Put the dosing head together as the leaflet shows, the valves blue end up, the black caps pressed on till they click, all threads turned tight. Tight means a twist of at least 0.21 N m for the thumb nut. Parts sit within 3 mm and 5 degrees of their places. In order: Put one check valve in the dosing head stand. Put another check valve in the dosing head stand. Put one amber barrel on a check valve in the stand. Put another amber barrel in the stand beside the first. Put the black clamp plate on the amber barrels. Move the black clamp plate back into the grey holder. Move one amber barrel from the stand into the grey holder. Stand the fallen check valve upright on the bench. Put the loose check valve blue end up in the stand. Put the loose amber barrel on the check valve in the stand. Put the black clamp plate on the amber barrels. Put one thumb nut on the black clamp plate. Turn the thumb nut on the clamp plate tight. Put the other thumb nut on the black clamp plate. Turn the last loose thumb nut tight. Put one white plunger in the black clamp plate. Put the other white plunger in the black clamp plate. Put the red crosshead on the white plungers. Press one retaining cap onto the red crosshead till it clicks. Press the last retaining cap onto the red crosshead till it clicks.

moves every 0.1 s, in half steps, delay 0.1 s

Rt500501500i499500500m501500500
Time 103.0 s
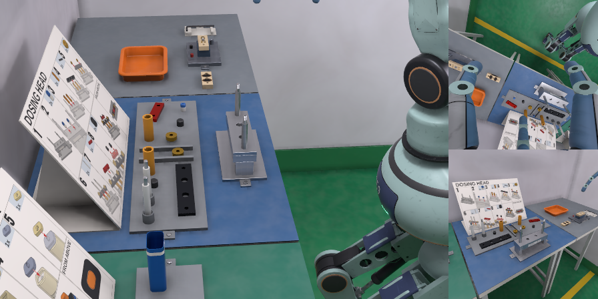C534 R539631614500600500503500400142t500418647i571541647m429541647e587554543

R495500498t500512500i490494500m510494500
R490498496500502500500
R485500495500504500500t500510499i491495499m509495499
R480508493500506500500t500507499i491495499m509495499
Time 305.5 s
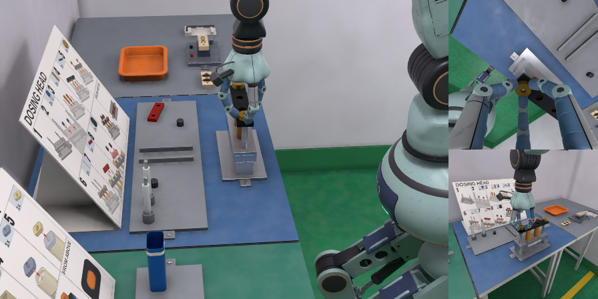C534 R512666527500600500471500596022t500481646i516510646m483510646e584554529

R500500500500528500500
R500498500500528500500t500519490i475487484m523485485
R500498500500528500500t500522488i471486481m525482482
R500500500500526500500t500524486i467486477m527480479
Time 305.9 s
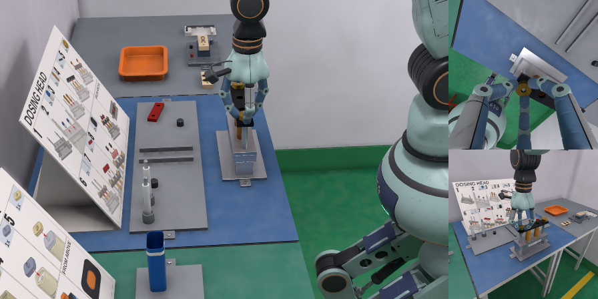C534 R512666527501600500490500600021t500482646i518507646m486511646e584554529

R498498501500522500500t500527484i464485474m528478476
R498498501500516500500i463486474m527476476
Ri462487474
R498498501500504500500i462488474m525474477
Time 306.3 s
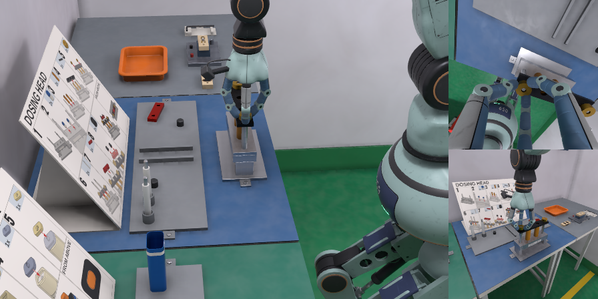C534 R513666526501600500506500600021t500482646i518505646m488513645e584554529

hold
Ri463490475m526473476
R503498501500502500500
R503498501500512500500t501527484i464491476m527472475
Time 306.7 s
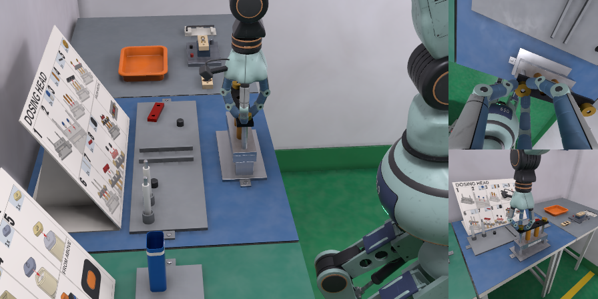C534 R512666527500600500508500600020t500482646i516505646m486513646e584554529

R503500501500522500500
R502500499500528500500i464492475m526471474
R504500498500530500500
R504500498500528500500t501527484i463495476m525468474
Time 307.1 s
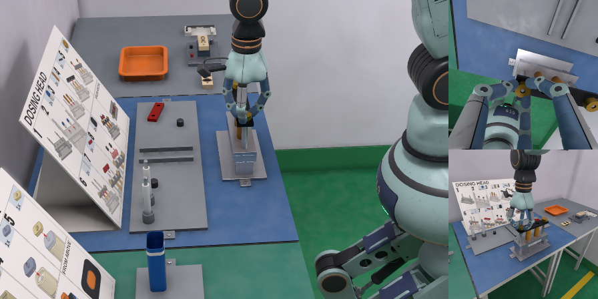C534 R512666527500600500521500598020t500482646i516503645m487514646e584554529

R504500498500526500500
R504500500500522500500t501526484i463497476m523465474
R504500500500518500500t501526484i463499477
Rt501527483i462500477m522463473
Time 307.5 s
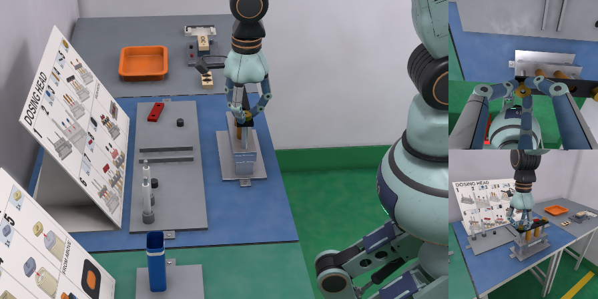C534 R512666527500600500538500592020t500482646i516502645m488516646e584554529

Rt501527483i462501477m521462473
Rt501526484i462502477
Rt501526484m521461472
Rt501520489i469501483m519468479
R504498498500504500500t500507497i490498496m508489495
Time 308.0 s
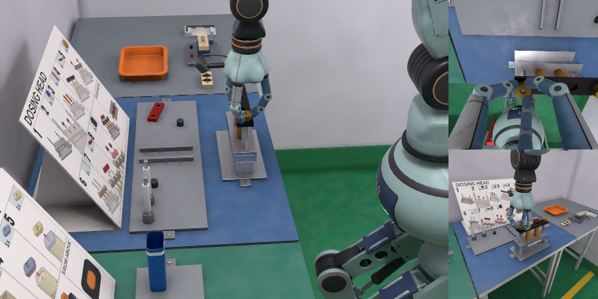C534 R512666527500600500541500591020t500482646i516502645m488515646e584554529

Rt500499500i501500500m499500500
Rt500497500i502502500m497501500
R502500499t500496500i503504500m495502500
Rt500494500i505507500m492500500
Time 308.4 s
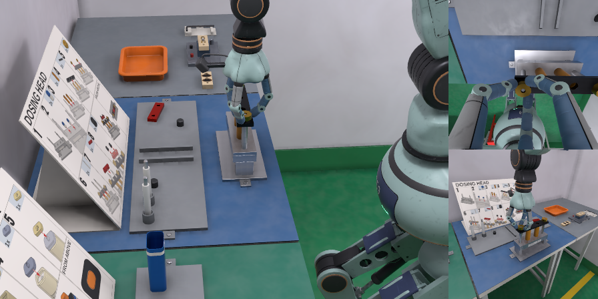C534 R512666527500600500542500591025t500480646i520502646m487517646e584554529

Rt500496500i504511500m492497500
Ri502509501m495496501
Ri500505501
hold
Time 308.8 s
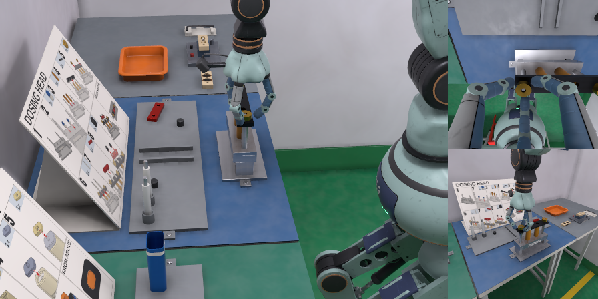C534 R512666527500600500543500590036t500475646i523512646m479515646e584554529

Rt500499501i499500500m499499500
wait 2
R497478499500494500500t500503499i497498499m503498499
R491460495500484500500t500512495i485492493m515491493
R474466485500464500500t500504499i496498499m504498499
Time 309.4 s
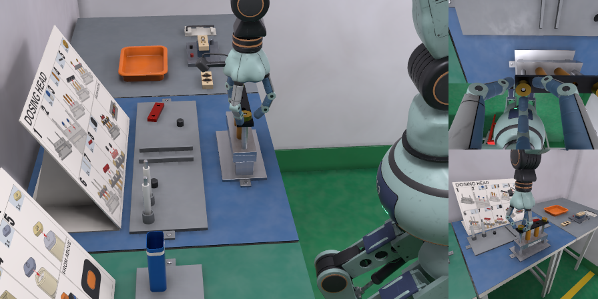C534 R512664526500600500541500591035t500474647i522513646m478513646e585554529

R455480475500446500500t500511496i487492494m513492494
R444492469502438499500t500497503i504502504m495503504
R443498467500436500500t500504499i495497498m506497498
R444502469500436500500t500494503i507504504m493504504
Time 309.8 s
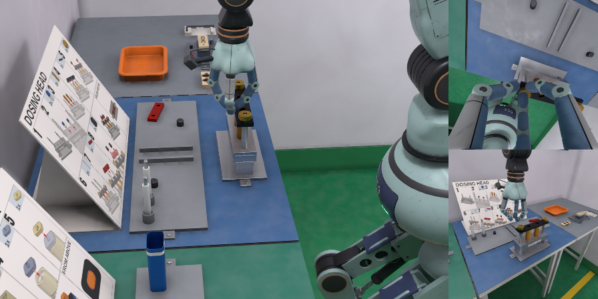C534 R503659522500600500506500600012t500484644i511507643m489507643e580556528

R444504469500436500500
R443506467498436501500
R446506468498436501500
R446508468500436500500
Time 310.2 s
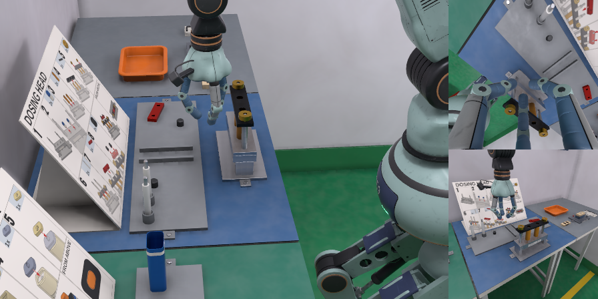C534 R491659514501600500458500591025t500479647i517510646m483510646e569561526

R444510469500434500500
R444512469499436503500
R444512469499436503500
R449514469498438501500
